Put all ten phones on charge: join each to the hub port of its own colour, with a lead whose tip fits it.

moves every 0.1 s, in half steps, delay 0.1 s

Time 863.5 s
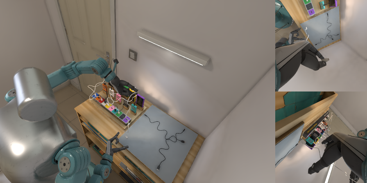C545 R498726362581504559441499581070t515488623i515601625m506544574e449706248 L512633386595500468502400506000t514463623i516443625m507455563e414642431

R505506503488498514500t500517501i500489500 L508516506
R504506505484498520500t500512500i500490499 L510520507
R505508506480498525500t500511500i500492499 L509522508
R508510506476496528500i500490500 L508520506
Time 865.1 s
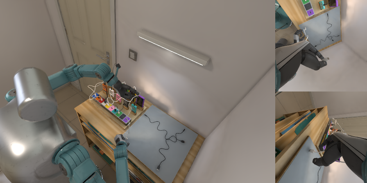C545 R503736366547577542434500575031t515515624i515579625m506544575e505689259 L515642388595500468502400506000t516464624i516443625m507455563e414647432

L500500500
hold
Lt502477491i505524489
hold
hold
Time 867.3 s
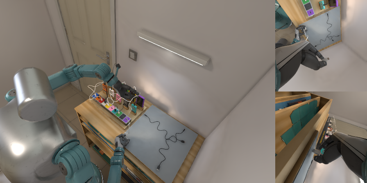C545 R505748377563543565432490573017t516524625i516569626m506543575e486707260 L515642388595500468502400506000t516464624i516443625m507455563e414647432

Rt500506500i500494500
Rt500506500i500494500
Rt499505500i500494500
Rt499505500i500494500
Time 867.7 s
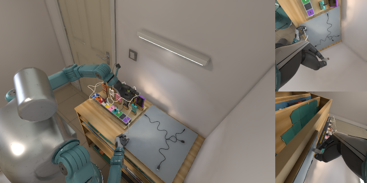C545 R505748377563544565432490573006t516532625i516563626m506543575e486707260 L515642388595500468502400506000t516464624i516443625m507455563e414647432

Rt500503499i500496499m500500499
Rt501507497i501493497m500500498
Rt502511496i502489496m500500497
Rm500500497
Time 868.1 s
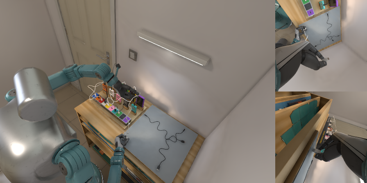C545 R505748377563544565432490573004t515533625i516560626m506544573e486707260 L515642388595500468502400506000t516464624i516443625m507455563e414647432

Rt501512497m500500497
Rm500500497
Rm500500497
hold
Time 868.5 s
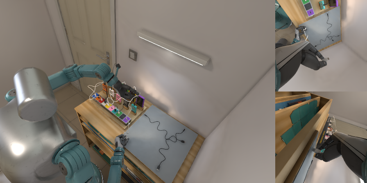C545 R505748377563544565432490573003t515534625i516560626m507544569e486707260 L515642388595500468502400506000t516464624i516443625m507455563e414647432

Rm500500497
R500496500t502517494i503483494m500500497
R499488502t503525489i504475489m500500497
R499476502497502498500t503526489i504475489m500500497
R498462503492504497500i503474488
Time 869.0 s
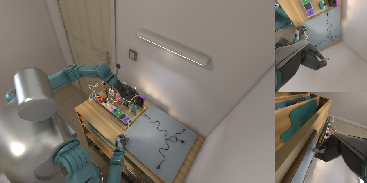C545 R505746377563544564432490573002t515535624i518560626m507544565e486707260 L515642388595500468502400506000t516464624i516443625m507455563e414647432

R499446502491506496500t504525490i502473488m500501498
R503432502489504498500t505525490
R512422503489500498500e542478506
R523416509491494499500e569458513
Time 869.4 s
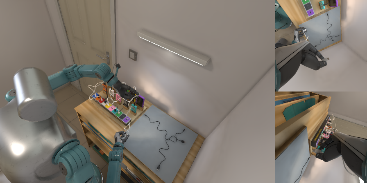C545 R505734377566547559434497575002t515535624i516560626m507545563e487706260 L514642388595500468502400506000t516464624i516443625m507455563e414647432

R532414510492488502500e593430512
R541414511492484504500
R544420510494482505500
R539430510497484505500
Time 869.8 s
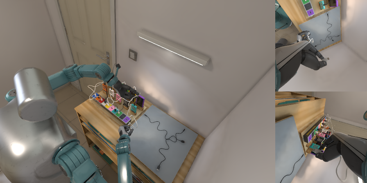C545 R512716379559551562427501569002t515535624i516559626m507545563e506692262 L515642388595500468502400506000t516464624i516443625m507455563e414647432

R530446506497488505500
R519464503498492503500
R511480502 Lt502477490
hold
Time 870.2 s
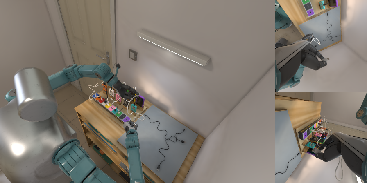C545 R518705381553554565422500563002t515535624i516559626m507545563e517672264 L514642388595500468502400506000t516464624i516443625m507455563e414647432

hold
R500500500
Rt505526489i504474488
hold
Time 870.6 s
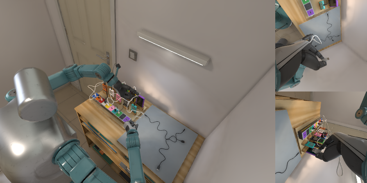C545 R518705381553554565422500563002t515535624i516559626m507545563e517671264 L515642388595500468502400506000t515464624i516443625m507455563e414647432

hold
hold
hold
hold
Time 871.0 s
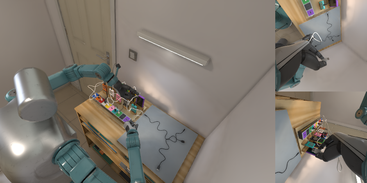C545 R518705381553554565422500563002t516535624i518559626m507545563e517671264 L515642388595500468502400506000t515464624i516443625m507455563e414647432

R502498501 L501502503497498501500
R504496505t506526490i502474488 L500506507493494500500
R508492510 L501510513487490501500
R511488512 L504512519483486500500
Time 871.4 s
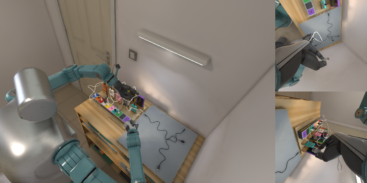C545 R518704381553554565422500563002t516535624i517559626m507545563e517672265 L515643389596499471502401510000t515464624i516443625m507455563e413648432

R515484517 L505516525478482500500
R518482520501500498500 L504520529473480501500
R519482522t501526489 L505520532471478500500
R520480521501500498500 L505522532471476500500
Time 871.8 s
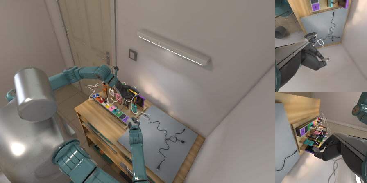C545 R522701385553554566422500563002t521535625i516559626m507545563e518675268 L516646395599496485500404527000t515464624i516443625m507455563e412653434

R520478521t499525489 L505522532470476501500
R520480521 L505520532470476501500
R519480522503500499500 L505520532471476500500
R519480522 L506520531471476500500
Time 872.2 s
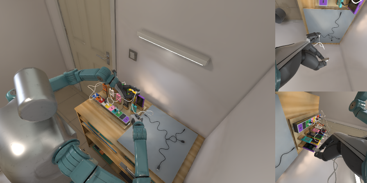C545 R526696390553553566422500563002t520535625i516559626m507545563e519678273 L517651403600495504494412547000t515464624i516443625m507455563e410659436

R520480521501500498500 L506520531472476503500
R520480521501500498500 L506520533472476503500
R519480522t498525489 L506520533471476500500
R519480522 L506520533471476500500
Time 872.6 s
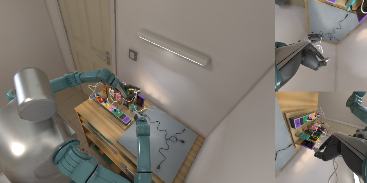C545 R530692394554552567422500562002t520535624i516559626m507545563e521681278 L518655410598499522485424563000t515464624i516443625m507455563e409664436

R519480522501500498500 L506520531471476500500
R520480521 L506518531471476500500
R520480521501500498500 L508520532470476501500
R520480521 L506518533470476501500
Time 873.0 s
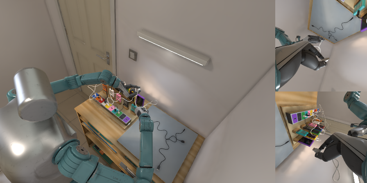C545 R534688399554551567422500562002t517535624i516559626m507545563e522682285 L519660418592505539473439574000t515464624i516443625m507455563e409670435

R520480521503500499500 L508520532473476501500
R519480522 L508518532473476501500
R520480521 L508518532470476501500
R520480521501500498500 L508518534470476501500
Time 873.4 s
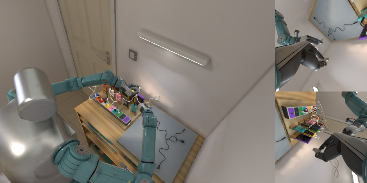C545 R538684404554550568422500562002t517535624i516559626m507545563e523682291 L520664425584516552459455580000t515464624i516443625m507455563e409673433

R518480520 L508518534471476500500
R517480521501500498500 L506518533471476500500
R519480522 L506518533471476500500
R519480522 L508518534473476501500e503490499
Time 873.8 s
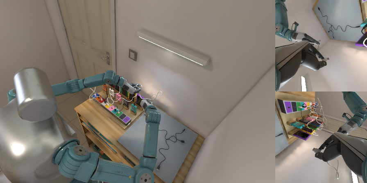C545 R542679408554549568422500562002t517535624i516559626m507545563e525682297 L522668433574529561445473579000t515464624i516443625m507455563e411676431

R520480521501500498500 L508518534473476501500e503486502
R520480521 L507516536471476500500e504488501
R520484521503502499500 L508522534471476500500e506486502
R518488520504502498500 L509524533471478500500e503484502
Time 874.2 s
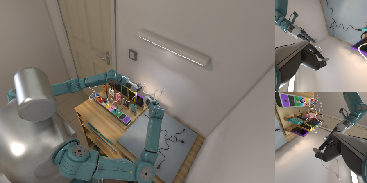C545 R547675413555548569422500562002t517535624i516559626m507545563e525680304 L523673441562543566432489572000t515464624i516443625m507455563e412674430

R513502516505500496500 L511534534476478496500e502494501
R511516512506500495500 L512548532480480494500e500504500
R509540508507500493500 L514568529487482491500e498520496
R505558503511500491500 L516578526491486489500e497528491
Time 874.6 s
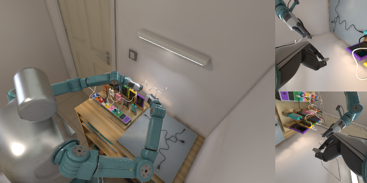C545 R550678416557543570422500562002t517535624i516559626m507545563e524683306 L525684449553552567420504560000t515464624i516443625m507455563e412674430

R500570500514500490500 L514582519493490488500e497526491
R498574499514500490500 L510576514497492491500e497520493
R498568499511500491500 L504562508e498512496
R500556500508500491500t500525490i505473488 L503548502499498497500e499508497
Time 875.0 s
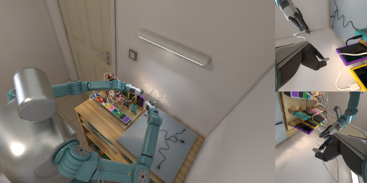C545 R550691416559533574422500562002t517535624i516559626m507545563e521690302 L527699452552551569417510555000t515464624i516443625m507455563e412677429

R500538500506500495500 L502530501
R498524499504500498500 L500518500
R498510499 L500508500
hold
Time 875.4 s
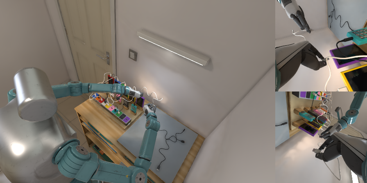C545 R550698416560528575422500563002t514535624i516559626m507545563e518695300 L528705452552551569417511555000t515464624i516443625m507455563e412679428

R500500500
hold
hold
Rt504526489i505474488
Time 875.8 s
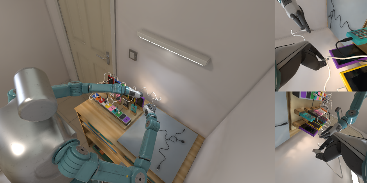C545 R550698416560528575422500562002t514535624i516559626m507545563e518695300 L528705452552551569417511555000t515464624i516443625m507455563e412679428

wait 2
L502504501503500502500
L503508502508502506500e506488499
L503510502510502507500e508482498
L502510504510502507500e508484498
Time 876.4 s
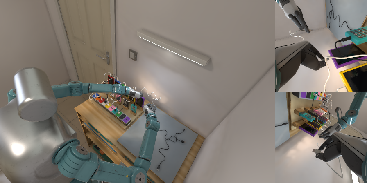C545 R550698416560528575422500563002t514535624i516559626m507545563e518695300 L528706452551550570417508555000t515464624i516443625m507455563e413678428

Rt505525490 L502506504e507492497
Le503498499
hold
hold
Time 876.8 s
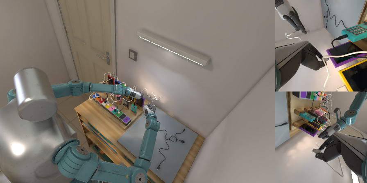C545 R550698416560528575422500562002t515535624i516559626m507545563e518695300 L529707453551548571417503556000t515464624i516443625m507455563e414676427

hold
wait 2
L500504500
L498506499498498499500e499498502
L498508499497498498500e498496503
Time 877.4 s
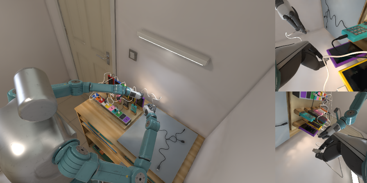C545 R550698416560528575422500562002t515535624i516559626m507545563e518695300 L529707453551548571417503556000t515464624i516443625m507455563e414676427

L499506502497500498500t503476490
L499506502496500495500
L496506502496500492500
Rt505526489
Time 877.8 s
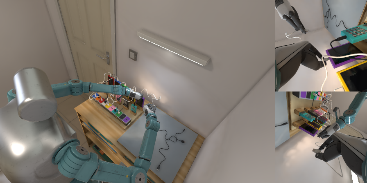C545 R550698416560528575422500562002t515535624i516559626m507545563e518695300 L528708453551549571417507556000t515463624i516443625m507455563e413676428

L499506502498500499500
hold
hold
hold
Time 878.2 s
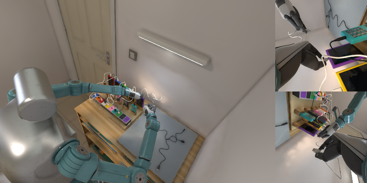C545 R550698416560528575422500562002t516535624i516559626m507545563e518695300 L528709453553548570417510556000t514463624i516443625m507455563e412677428

hold
hold
L500504500498500496500
L500506500495500494500
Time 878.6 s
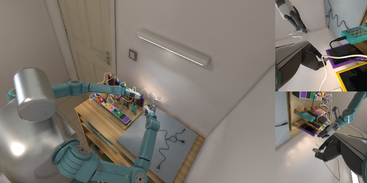C545 R550698416560528575422500562002t517535624i516559626m507545563e518695300 L528709453553548570417510556000t514463624i516443625m507455563e412678428

L500508500496500495500
L500510500498500496500
hold
hold
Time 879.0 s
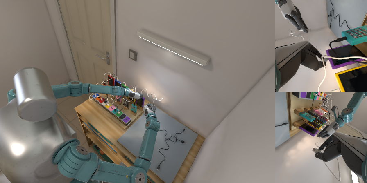C545 R550698416560528575422500562002t517535624i516559626m507545563e518695300 L528709453555548569418515555000t513463623i516443625m507455563e412680428

hold
Rt502526489 L499508502497500498500
L497510501495500494500
L496514502495500494500
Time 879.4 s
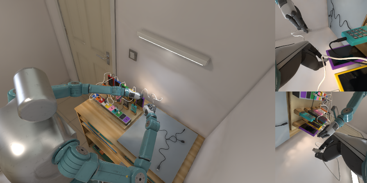C545 R550698416560528575422500562002t517535624i516559626m507545563e518695300 L528709453556548568418516555000t512463623i516443625m507455563e411680428

L496516502496500495500
hold
hold
hold
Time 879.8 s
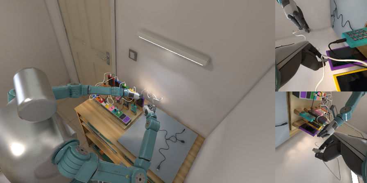C545 R550698416560528575422500562002t517535624i516559626m507545563e518695300 L528709453558547567419521555000t511462623i516442625m507455563e410683428

L498514503495498497500
L498514506491498489500
L497516505491498489500
L494516501495500494500
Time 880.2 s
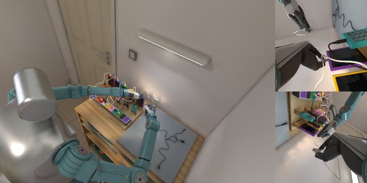C545 R550698416560528575422500562002t517535624i516559626m507545563e518695300 L528710453560546566420526554000t510462623i516443625m507455563e410685427

hold
L498516503
hold
L499514504
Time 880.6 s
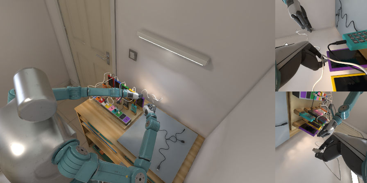C545 R550698416560528575422500562002t517535624i516559626m507545563e518695300 L528710452562545564422530554000t509462623i516442625m507455563e409687426

hold
hold
hold
hold
L497514505496498499500t510474489i506529486
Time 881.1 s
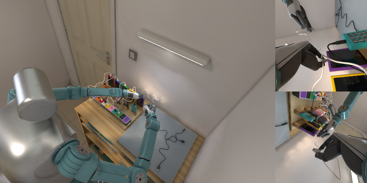C545 R550698416560528575422500562002t517535624i516559626m507545563e518695300 L528710453562545564422530554000t509462623i516442625m507455563e409687426

L497516505495498497500t509472487i506531484
L496516502t510472487
Rt501525490 L494516501497500501500i507532483
Li506533483
